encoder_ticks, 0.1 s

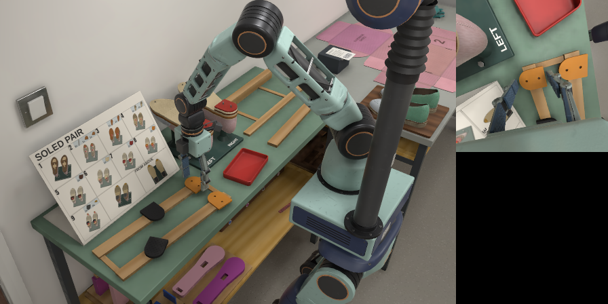R joints -40 38 -29 115 32 34 88, 451 124 36, 1 -1 -100, -99 14 -1, 74. Torso joints 411. Base. Camera -278 934 1006, 47 -63 -62, -80 -60 0
1588,2485,1720,3360,2407,2433,3049,74,411,0,0,2048

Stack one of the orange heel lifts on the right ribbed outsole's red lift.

1592,2491,1725,3360,2412,2427,3045,59,411,0,0,2048
